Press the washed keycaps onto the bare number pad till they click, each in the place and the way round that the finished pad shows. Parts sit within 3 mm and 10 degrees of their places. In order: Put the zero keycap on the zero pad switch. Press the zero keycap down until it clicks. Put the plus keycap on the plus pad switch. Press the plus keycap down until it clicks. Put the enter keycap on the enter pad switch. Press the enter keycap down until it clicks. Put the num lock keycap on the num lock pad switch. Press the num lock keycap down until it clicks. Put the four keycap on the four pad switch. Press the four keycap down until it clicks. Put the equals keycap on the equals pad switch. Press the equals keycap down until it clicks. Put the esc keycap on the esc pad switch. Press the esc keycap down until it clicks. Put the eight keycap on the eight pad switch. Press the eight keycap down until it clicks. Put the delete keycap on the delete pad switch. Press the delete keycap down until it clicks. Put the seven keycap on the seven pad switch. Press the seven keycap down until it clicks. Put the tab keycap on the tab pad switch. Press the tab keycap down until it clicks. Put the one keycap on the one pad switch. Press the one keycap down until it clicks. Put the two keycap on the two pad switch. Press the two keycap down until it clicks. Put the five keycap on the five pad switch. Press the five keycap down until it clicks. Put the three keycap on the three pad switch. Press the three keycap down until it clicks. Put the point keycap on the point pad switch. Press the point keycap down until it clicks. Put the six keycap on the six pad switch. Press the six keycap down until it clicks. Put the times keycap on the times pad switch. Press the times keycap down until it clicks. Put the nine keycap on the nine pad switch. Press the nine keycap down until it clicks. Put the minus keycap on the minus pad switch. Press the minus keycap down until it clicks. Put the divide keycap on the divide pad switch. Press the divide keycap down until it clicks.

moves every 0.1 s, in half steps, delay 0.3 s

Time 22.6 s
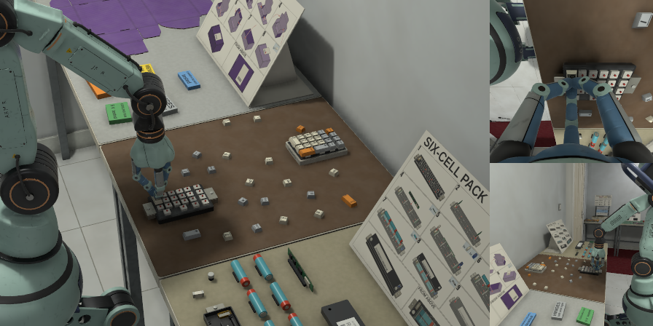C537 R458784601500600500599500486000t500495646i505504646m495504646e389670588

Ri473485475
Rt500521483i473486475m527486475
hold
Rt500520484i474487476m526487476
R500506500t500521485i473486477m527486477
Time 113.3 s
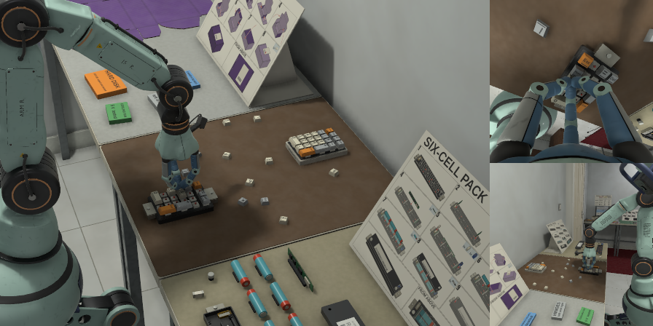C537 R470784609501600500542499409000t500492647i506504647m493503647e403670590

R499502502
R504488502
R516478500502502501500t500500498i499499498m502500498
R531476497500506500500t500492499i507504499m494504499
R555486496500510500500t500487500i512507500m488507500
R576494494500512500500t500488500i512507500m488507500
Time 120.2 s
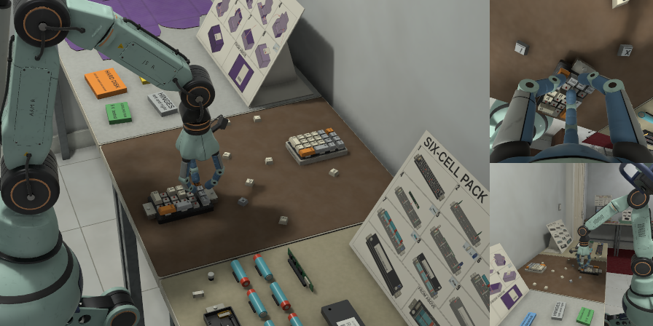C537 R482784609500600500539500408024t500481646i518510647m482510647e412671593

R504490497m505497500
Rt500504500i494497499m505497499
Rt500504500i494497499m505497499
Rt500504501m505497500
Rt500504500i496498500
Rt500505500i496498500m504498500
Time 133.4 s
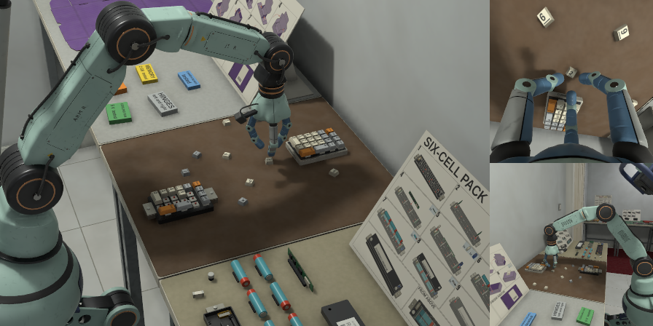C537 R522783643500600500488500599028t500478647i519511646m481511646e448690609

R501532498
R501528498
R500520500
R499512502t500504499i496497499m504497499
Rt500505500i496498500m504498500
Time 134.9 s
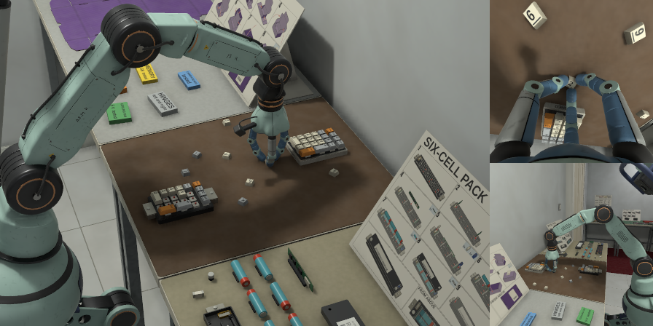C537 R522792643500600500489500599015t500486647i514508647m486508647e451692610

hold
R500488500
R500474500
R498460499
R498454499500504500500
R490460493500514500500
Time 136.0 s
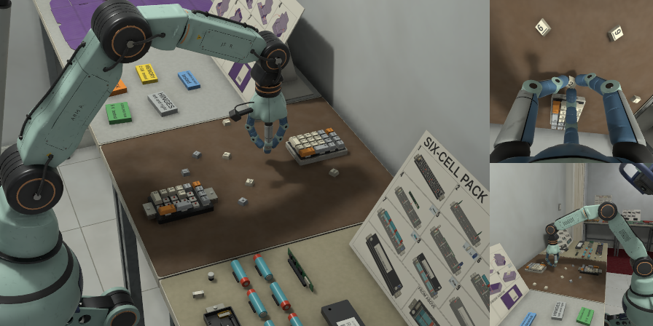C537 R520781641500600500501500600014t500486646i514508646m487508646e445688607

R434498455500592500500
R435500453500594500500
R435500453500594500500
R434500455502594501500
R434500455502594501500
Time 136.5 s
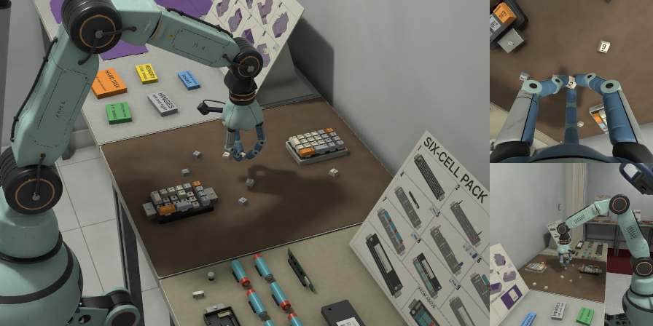C537 R504780630500600500569500572014t500486646i514508646m487508646e432679600

R434500455500592500500
R434498455500594500500
R434498455499594502500t500503499i494498498
R435500453499592502500
R436502454500590500500
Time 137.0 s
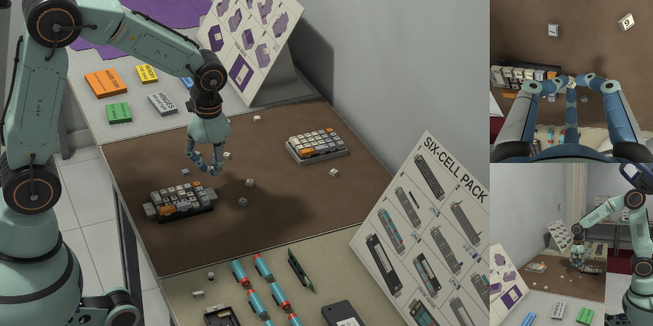C537 R486780617501600500600499491014t500486646i514508646m487508646e415672594

R442506460500582500500
R452512467499568502500
R467514477499548502500
R480514487500530500500
R490508493500514500500
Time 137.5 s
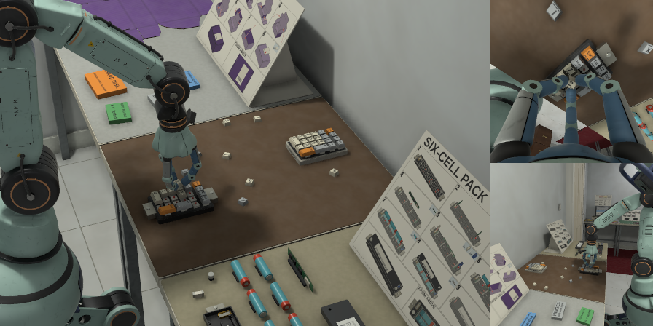C537 R468781605501600500558500418014t500486646i514508646m487508646e397669589

hold
hold
R502502501
R502504501500498500500
R500504500
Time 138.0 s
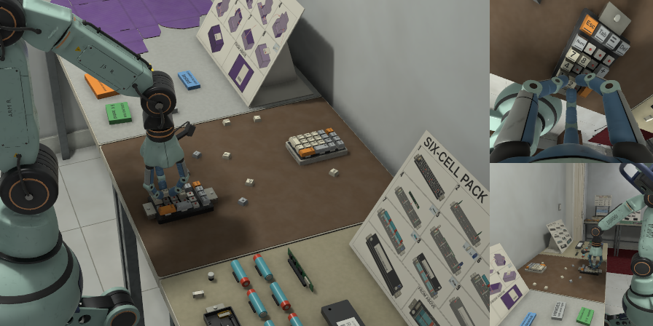C537 R463783601500600500535500406014t500486646i514508646m487508646e393669589

R500502500500498500500t500502499i495499498m504499498
Rt500501500i498499500m501500500
Rt500499500i501500500m499501500
Rt500497500i503501500m497501500
Rt500496500i504502500m497502500
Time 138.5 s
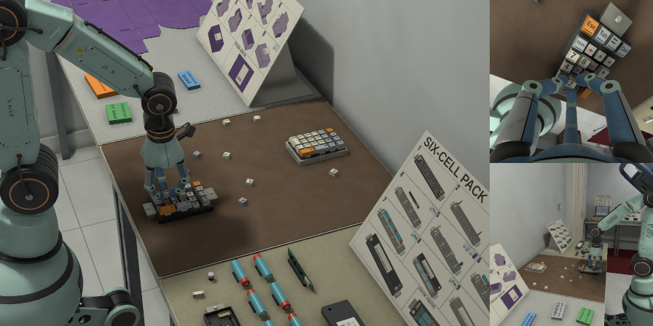C537 R463784601500600500536500407014t500486646i514508646m487508646e394669590

Ri503502500
Rt500497500i501501500m499501500
Rt500498500m499500500
Rt500498500
hold
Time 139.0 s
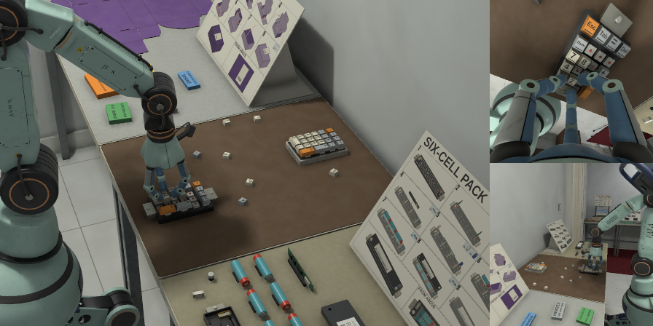C537 R463784601500600500536500407023t500482647i518510647m483510647e394669590

hold
R500496500t500505500i495497500m504498500
R501492498
Rt500505500m504498500
Rt500505500i495497500m505498500
R502500501t500505500i495497500m504498500
Rt500505500i495497500m504497500
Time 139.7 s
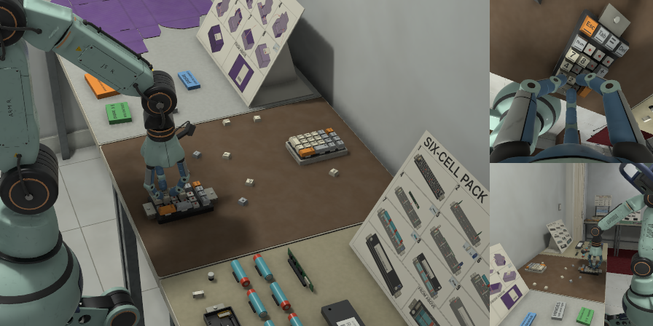C537 R463783601500600500536500407017t500484647i514508647m485508647e393669590

R500502500t500505500i495497500m505497500
Rt500505500i495497500
R500506500t500505500i495497500m505497500
R500510500t500503500i498499499
R500512500t500505498i493496496m506497497
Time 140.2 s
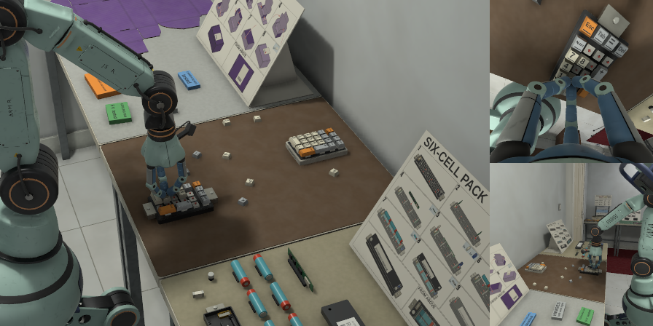C537 R463783601500600500536500407003t500491647i508504647m491505647e394669590

R500514500t500506497i493496496m507497496
R499514502
Rm506497497
hold
hold
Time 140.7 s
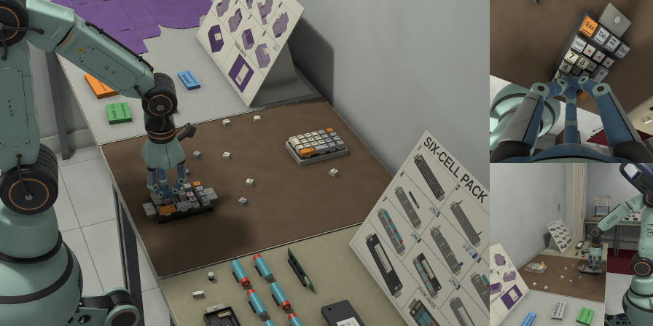C537 R464784601500600500536500407000t500493647i506503647m493503647e395669590

R498500499t500504497
R502488501i494497497
R517478507500506500500t500499498i499500498m501499498
R536476513500514500500t500491499i507505499m494504499
R563486518500522500500t500486500i513508500m489507500
R586496526500528500500t500487501m489507501
R607500533500536500500m492505501
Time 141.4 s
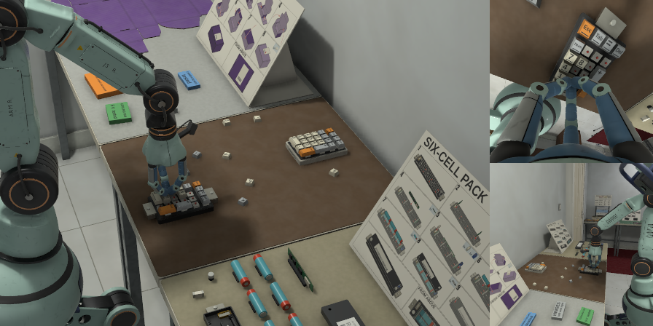C537 R465782602500600500535500406000t500492647i506504647m493504647e394669590

R620500538501540498500t500497500i504502500
R624502540501542498500
R627500539501542498500i501500500
R625500538501542498500
R625500538501542498500t500501500
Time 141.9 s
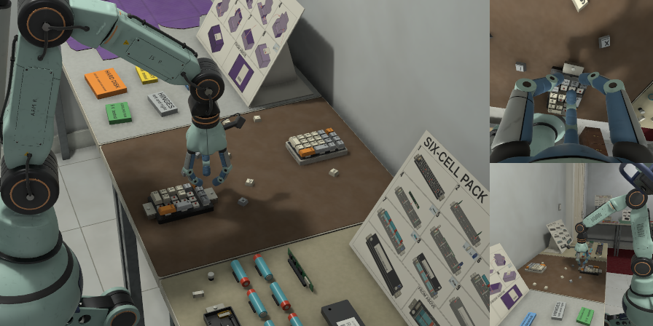C537 R490780609499600500506500400028t500478647i518511647m482511647e417673594

R627500539500542496500
R627500539500544496500
R622500539501542498500
R622502539501540498500
R609506534502536496500
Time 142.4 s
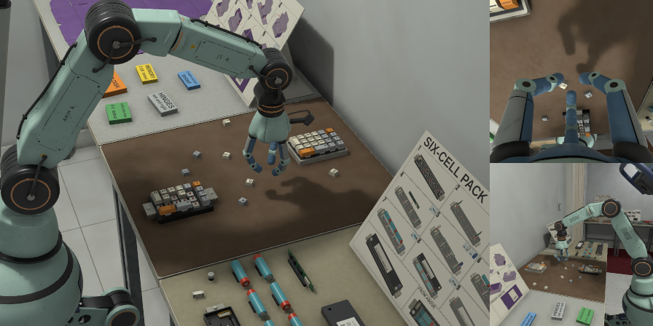C537 R525780620499600499466499406028t500478646i519511647m481511647e446686601

R591512529502532496500
R565514519499522497500
R541514513499514497500
R521506507
hold
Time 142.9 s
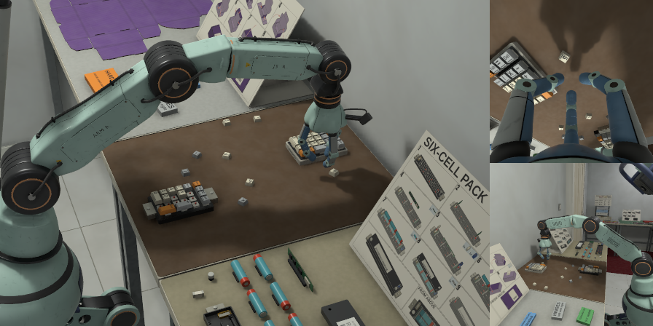C537 R555781630499600500435500424028t500478646i519511647m481511647e471714607

hold
hold
R501512498
R501524498500498500500
R501530498
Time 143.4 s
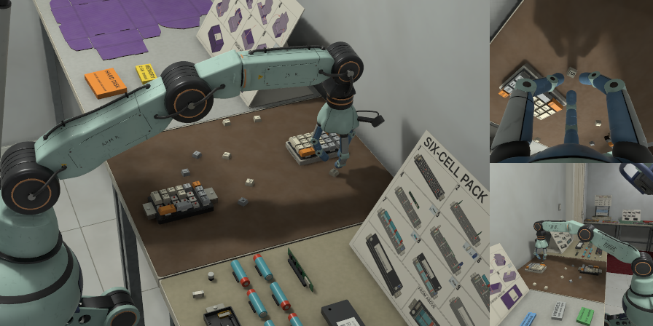C537 R560783632500600500430500428028t500478646i519511647m481511647e477724609

R500532500500498500500
R500526500
R500520500i498499499m501499499
R500512500t500504499i494496498m506497498
Rt500504500i495497500m504497500
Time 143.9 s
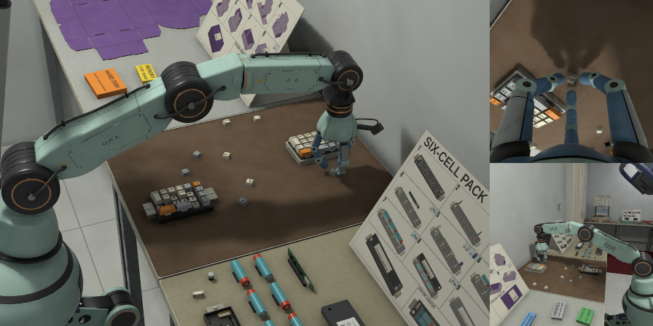C537 R561789632500600500431500427028t500478646i519511647m481511647e477724609

R500500500t500504500
Rt500503501i497498501m502498501
Rt500504500i496497500m504498500
Rt500505500i499500500m502499500
Rt500505500m500501500
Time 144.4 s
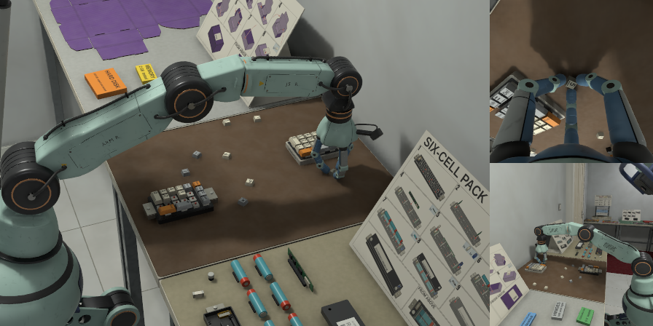C537 R560792632500600500431500427019t500482646i515509647m485509646e477724609

R500502500t500501499i496498498m503499498
Rt500503498i491495496m508496496
hold
hold
R500488500i493497497
R500474500
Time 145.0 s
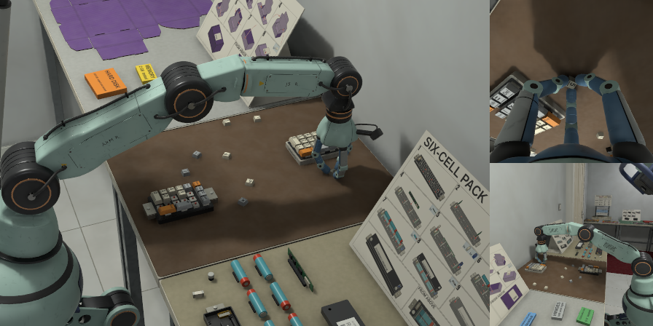C537 R560792632500600500431500427014t500486646i513507647m486507646e477724609

R500460500
R498454499500498500500
R486460497500488500500
R468470492499474502500
R447482485499456502500
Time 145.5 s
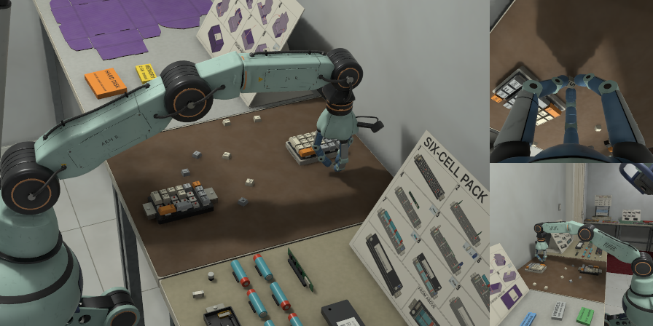C537 R560786632500600500432500427013t500486646i513507647m486507646e476724608

R428494477500440500500m507498498
R411498472500426500500
R400498471499418502500
R395500468499414502500
R395500468498412504500
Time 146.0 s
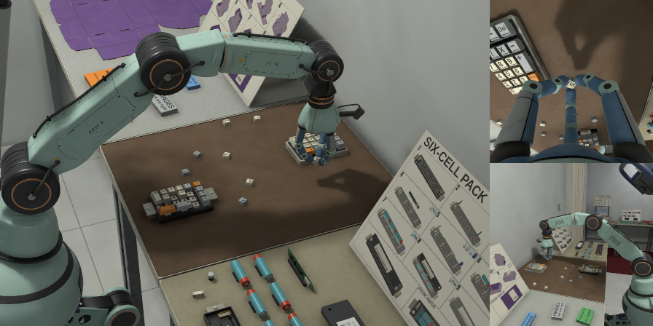C537 R547780627501600500465500406013t500486646i513507647m486507647e466706606

R393500467498412504500
R395500468498412504500
R395500468500412504500
R396500469500414504500
R395502468499412502500
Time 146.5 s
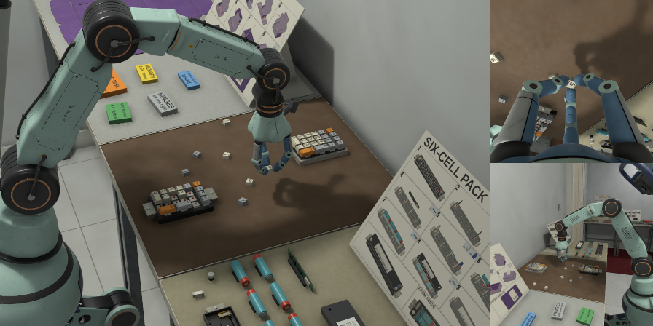C537 R518780618501600500546499411013t500486646i513507647m486507647e442684600

R396500469499414502500
R396500469498414504500
R399502468498416504500
R411506472498424504500
R426510478498436504500
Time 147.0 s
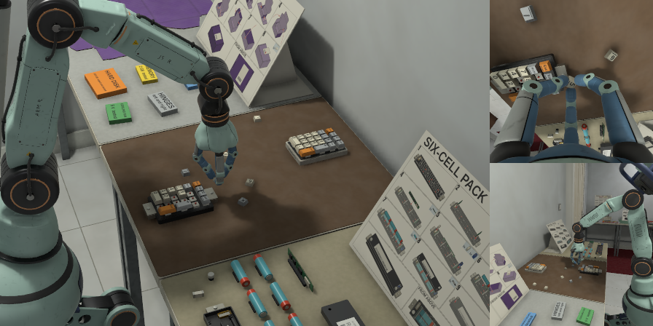C537 R489780609501600500596499474013t500486646i513507647m486507647e418673594

R447512485498454504500
R469512490499472502500
R485508494499486502500
hold
hold
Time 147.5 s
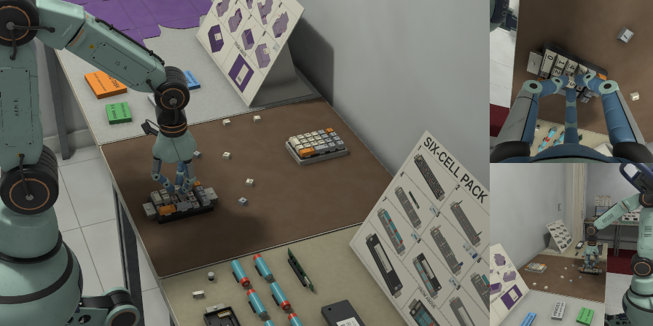C537 R469782603501600500595499532013t500486646i513507647m486507647e399670590

Ri493498497m507498496
hold
R500502500500502500500
R498504499
R497506501
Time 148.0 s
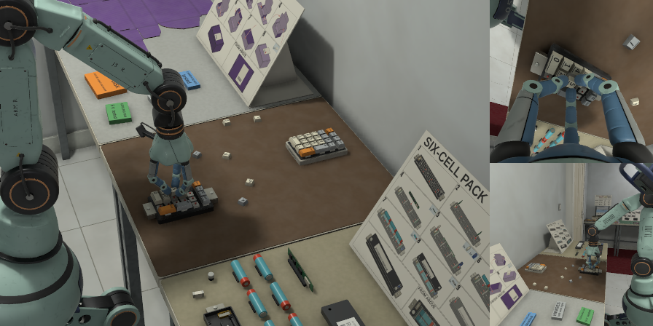C537 R468783603500600500593500536013t500486646i513507647m486507647e398670590

Ri495499498m505498498
R500502500t500501499i498500499m502499499
Rt500499500i501500500m499501500
Rt500496500i503501500m497502500
Rt500495500i504502500m496502500
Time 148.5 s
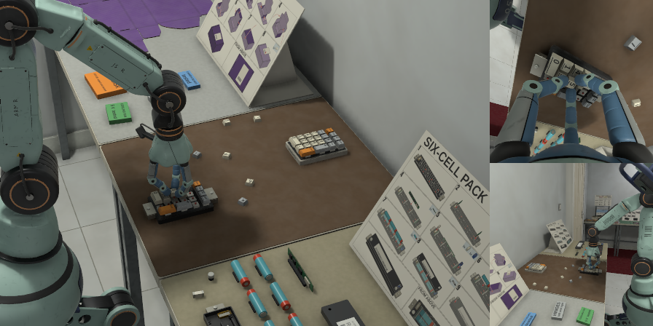C537 R468784603500600500594500535014t500486646i513507647m486507646e398670590

Rm497502500
Rt500497500i503502500m499501500
Ri501501500
hold
hold
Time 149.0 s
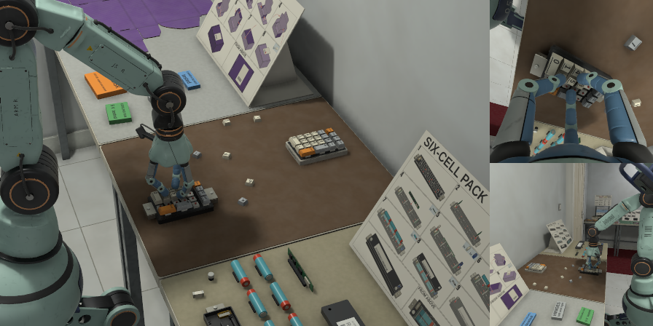C537 R468784603500600500594500535024t500481646i517509647m482510647e399670590

R500496500t500504500i495497499m504498500
R500492500
Rt500504500i495498500m504498500
R502498501t500504500i496498500m505498500
Rt500504500i496498500m504498500
Rt500504500i495497500m504498500
Rt500504500m505497500
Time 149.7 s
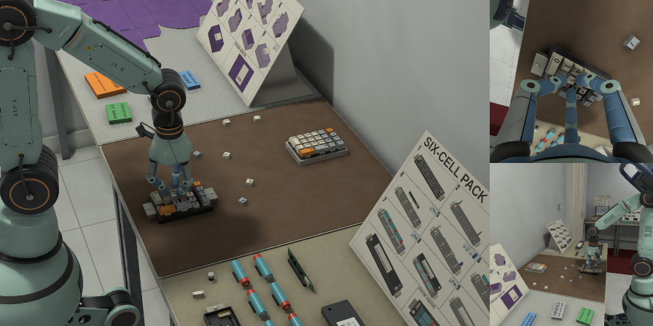C537 R468783603500600500594500535016t500484646i514507646m486508647e398670590

R500502500t500504500i496498500
R500506500t500504501i495497500m505497500
R500510500500498500500t500504501i495497500m505497500
R500508500500488500500t500505500
R497506501500478500500t500504498i495498497m505498497
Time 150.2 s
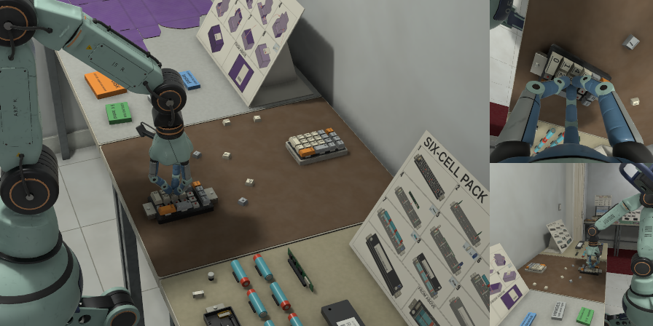C537 R468783603500600500594500535004t500490646i508505647m492505647e398670590

R497510501500484500500t500506497i493496496m508496496
R498516499t500506497i493496496
hold
Rt500514492i482490489m518491489
Rt500523485i472484478m528485478
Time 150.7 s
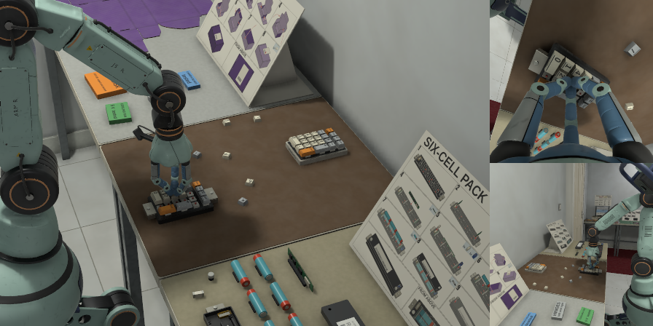C537 R468784603501600500590499544000t500492647i506503647m493503647e398670590

Rt500527481i468482471m533482471
R498510499
R500498500i469482472
R501486503499498502500t500526483i469483473m531483473
R505478516500490500500t500517489i478488482m522488482
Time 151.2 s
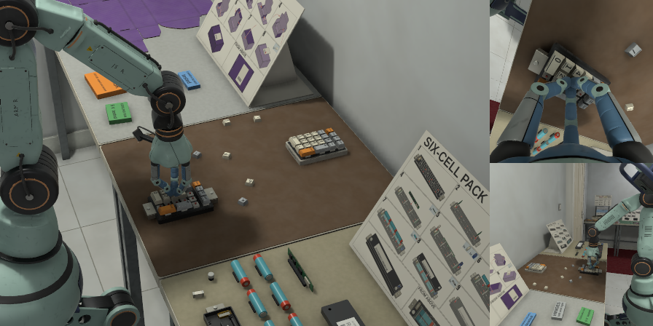C537 R468784603501600500589499545000t500493647i505502646m495502647e399670590

R512476536500482500500t500499497i498499495m503500495
R523484563500468500500t500486500i512508500m488508500
R531496585502456501500t500486500i514508500m487509500
R537500604502446501500
R542500616500440500500i507504501
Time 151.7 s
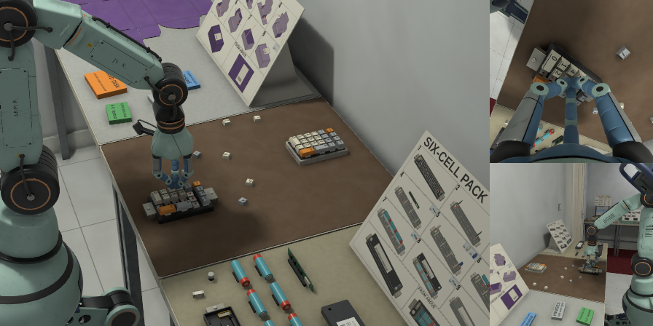C537 R469780607500600499586500551000t500492646i505503646m494502646e398670589

R543500621500438500500
R543502621502438501500
R543502621502436501500
R541500620503436499500
R542500619503438499500
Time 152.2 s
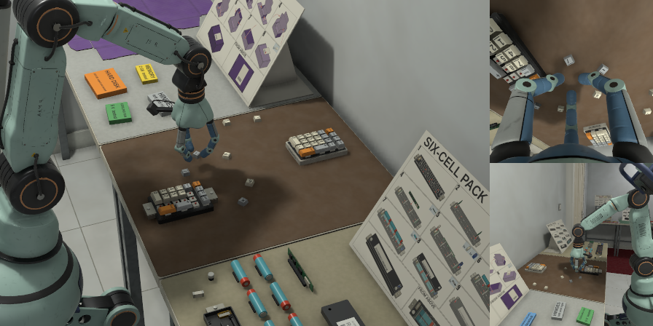C537 R479780635500600499550501587027t500479646i519510646m482511646e416672595

R542502619502438501500
R538508605502444501500
R532512588503454499500
R523512563503468499500
R516512538503480499500
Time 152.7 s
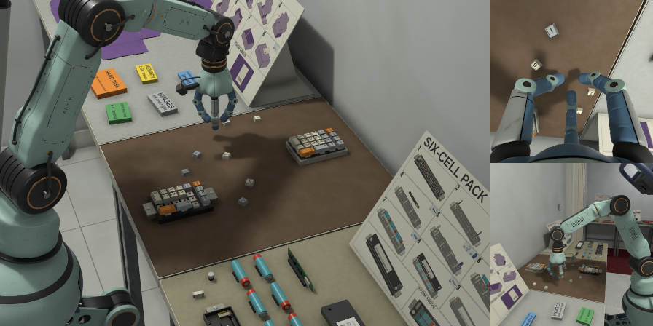C537 R490780668499600499492501600027t500478646i519511646m481511646e434683613

R508508518501490498500
hold
hold
hold
R499512497
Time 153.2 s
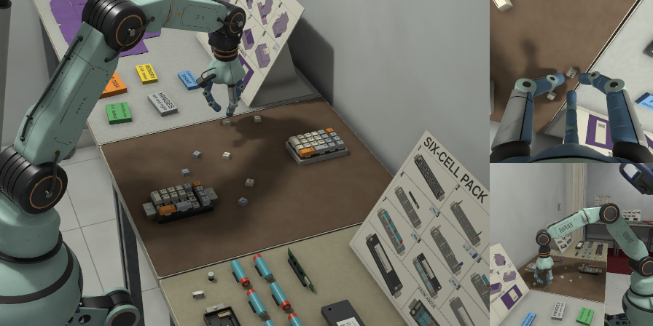C537 R496783684500600499465501594027t500478646i519511646m481511646e441691623

R499524497500498500500
R501530498
R501532498
R499528497
R498520499
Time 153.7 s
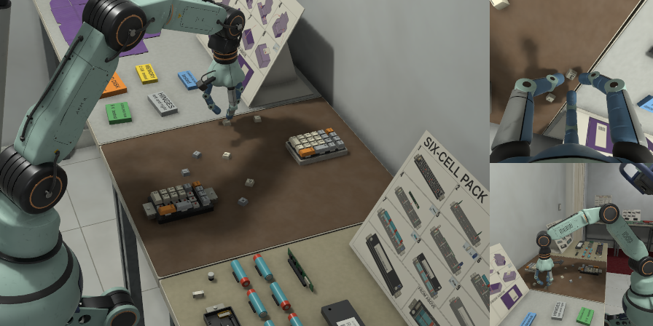C537 R495785683500600499465501594027t500478646i519511646m481511646e441691623

R500512500t500503499i496498499m504497499
Rt500504500i496498500m503498500
R500502500m503498500
Rt500503501i497498501m503498501
Rt500504500i497498500m503498500
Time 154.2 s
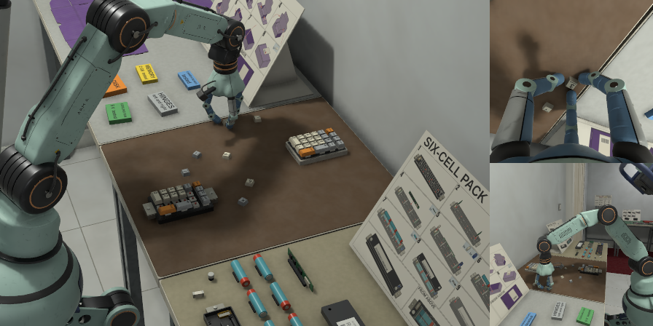C537 R495792683500600499464501593026t500479646i518511646m482511646e442693625

Rt500504500i496498500m504498500
Rt500505500i499500500m501500500
Rt500504500
Rt500502499i496498498m505498498
Rt500503498i493496497m507496497
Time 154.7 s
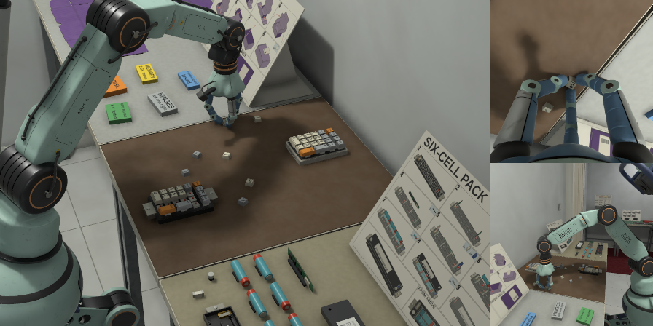C537 R495792683500600500464500593016t500485646i514508647m485508647e442693625

Rt500502498
Rt500504498i492496497m507496497
Ri493497497
hold
R500498500
R500488500
R499476497
R495462484
R490454467
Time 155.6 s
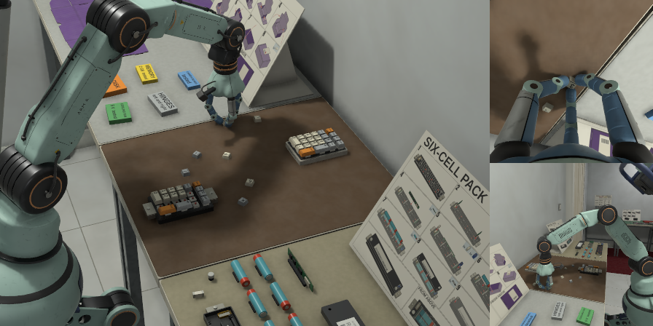C537 R495792683500600499464501593013t500487646i513507647m486507647e442693625

R480458444
R471470423
R465484406
R462494395
R462498390
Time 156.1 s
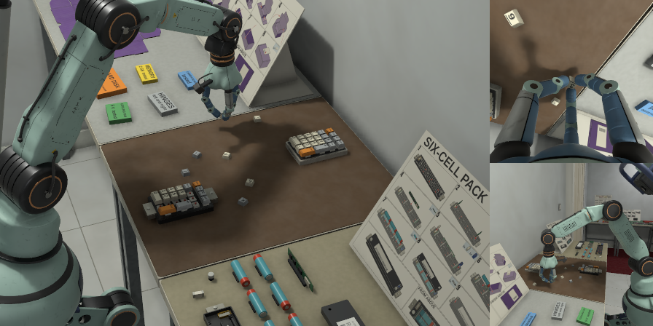C537 R493782676500600500464500593013t500487646i513507647m486507647e437686617

R460500389
R460500389
R460500389
R461500388
R462500390
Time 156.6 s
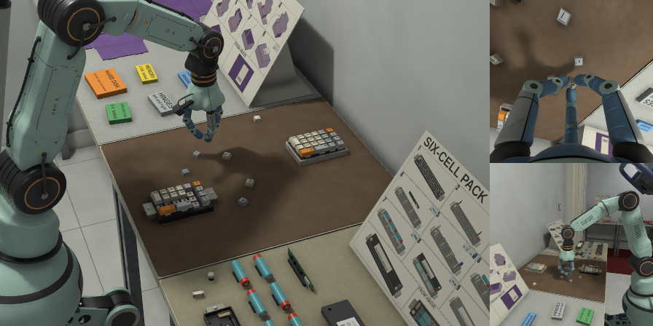C537 R483780647501600500465500594013t500487646i513507647m486507647e423675600

R461500388
R461500392497502501500m508498497
R466506404
R472512421
R481514442
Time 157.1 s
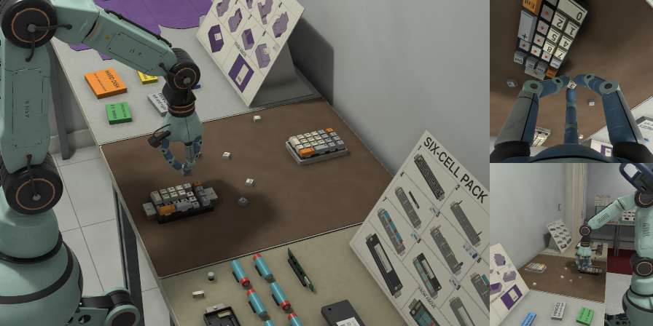C537 R472780617501600501464499593013t500487646i513507647m486507647e404670589

R488514464
R495508484
hold
R501500498
hold
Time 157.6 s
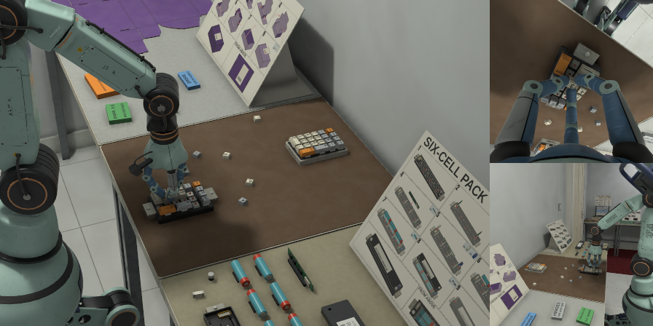C537 R465783597501600501465500594013t500487646i513507647m487508647e394670591

Ri492498497m507497497
R502502496
R503504495
R502504496
hold
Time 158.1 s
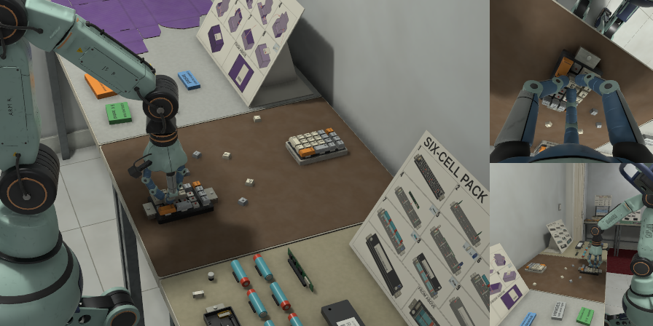C537 R465783597500600500465500594013t500487646i513508647m487508647e394670591

R498502499500498500500
Rt500502499i494498498m506498497
Rt500501500i498499499m502499499
Rt500499500i501501500m499501500
Rt500497500i503502500m497502500
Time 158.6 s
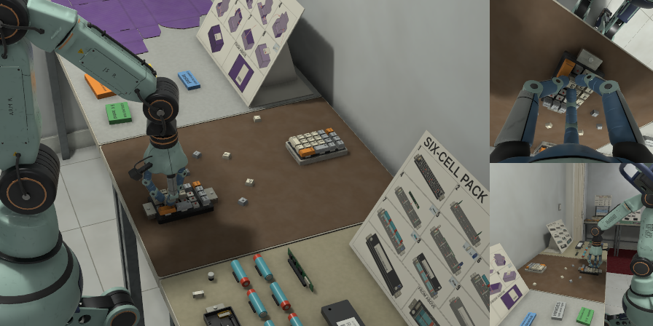C537 R465784596500600500465500594013t500487646i513508647m486508647e395670591

Rt500495500i504503500m496503500
hold
Rt500496500i502501500m498501500
hold
Rt500498500
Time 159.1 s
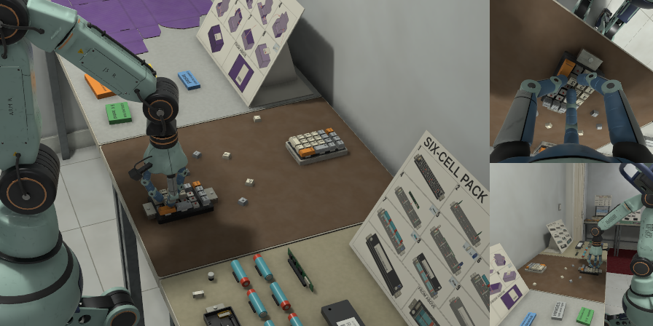C537 R465784596500600500465500594021t500483646i516510647m483510647e395670591

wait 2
R499496502t500504500i495497499m505497499
R498492504
Rt500505500i495497500m505497500
Rt500505500i496497500m504498500
Rt500504500i496498500m504498500
